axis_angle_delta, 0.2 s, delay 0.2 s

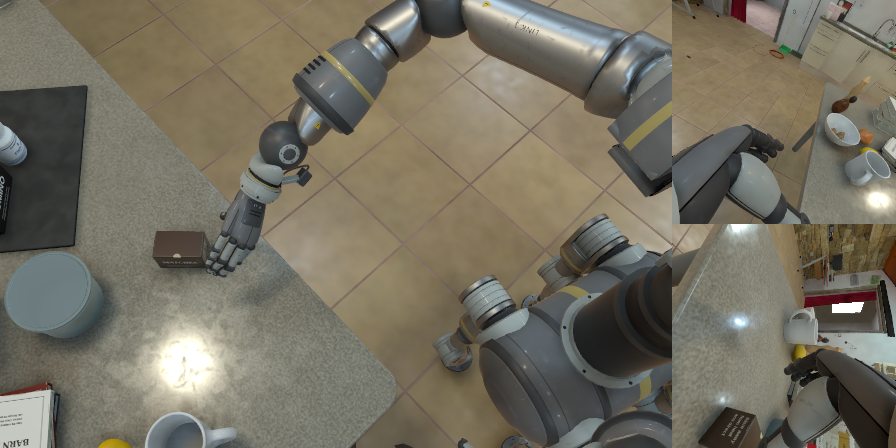R 648 -438 860, 60 -29 -75, 43 90 0, 81, tips 13 -10 103, 18 89 104, 3 90 105, -11 90 102, -24 88 86. L 537 37 991, 45 -72 -53, -62 -68 39, 81, tips 13 10 103, 18 -89 104, 3 -89 105, -11 -90 102, -24 -88 86. Camera 677 -47 1730, -22 -35 -91, -88 48 3

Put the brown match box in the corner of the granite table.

right position: 1.1 -1.2 -0.3; rotation: 0.30 0.95 0.06 0.1; gripper: 7.6; thumb: 0.0 0.7 0.1; index: 0.0 -0.7 0.1; middle: 0.0 -0.7 0.0; ring: 0.0 -0.7 0.0; little: 0.0 -0.5 0.3
left position: 0.0 0.0 -0.1; rotation: 0.12 0.93 0.33 0.1
